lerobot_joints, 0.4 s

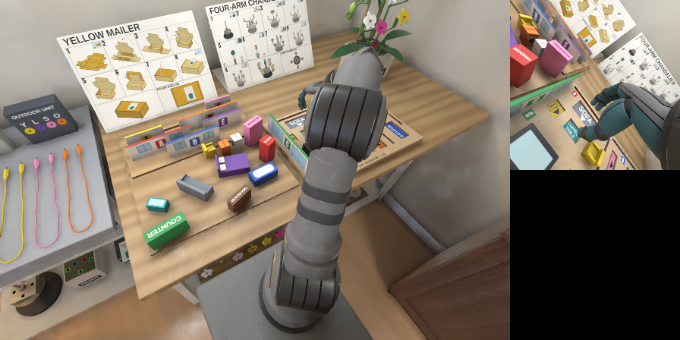R joints 38 24 -15 89 47 58 -85, 440 -301 125, 0 -1 -100, 98 19 0, 45, tips 13 11 105, 18 68 106, 3 68 106. Torso joints 448. Base. Camera 4 123 612, 53 -28 -80, -48 -88 0
{"j1.pos": 38.2, "j2.pos": 23.5, "j3.pos": -15.0, "j4.pos": 89.0, "j5.pos": 46.7, "j6.pos": 58.0, "j7.pos": -84.6, "grip.pos": 56, "thumb_x.pos": 12.6, "thumb_y.pos": 10.8, "thumb_z.pos": 104.6, "index_x.pos": 17.9, "index_y.pos": 68.3, "index_z.pos": 105.6, "middle_x.pos": 3.5, "middle_y.pos": 67.9, "middle_z.pos": 105.6, "t1.pos": 448.4, "forward.pos": 0.0, "left.pos": 0.0, "turn_left.pos": 0.0}

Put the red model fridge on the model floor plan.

{"j1.pos": 31.6, "j2.pos": 9.5, "j3.pos": -11.1, "j4.pos": 107.1, "j5.pos": 44.1, "j6.pos": 53.4, "j7.pos": -86.1, "grip.pos": 56, "thumb_x.pos": 12.5, "thumb_y.pos": 10.4, "thumb_z.pos": 104.6, "index_x.pos": 17.9, "index_y.pos": 68.5, "index_z.pos": 105.6, "middle_x.pos": 3.5, "middle_y.pos": 68.0, "middle_z.pos": 105.6, "t1.pos": 448.4, "forward.pos": 0.1, "left.pos": 0.1, "turn_left.pos": 0.0}
